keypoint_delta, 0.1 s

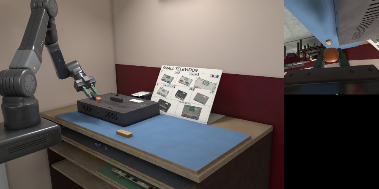R -272 328 1418, 56 61 -56, 76 -11 64, 31. Base. Camera 482, -1 23 97, 100 4 0

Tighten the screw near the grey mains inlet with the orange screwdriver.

R517439533500528538455533495 B500500500
